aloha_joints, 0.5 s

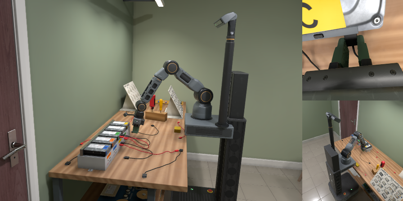R joints -15 45 104 -6 20 21, 525 121 48, 18 1 -98, 1 -100 -1, 20. Torso joints 548. Base. Camera 216 1671 598, 13 -97 -20, -99 -14 3
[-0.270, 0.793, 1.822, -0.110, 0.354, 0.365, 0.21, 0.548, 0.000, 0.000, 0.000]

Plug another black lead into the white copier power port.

[-0.266, 0.802, 1.800, -0.107, 0.364, 0.358, 0.01, 0.548, 0.000, 0.000, 0.000]
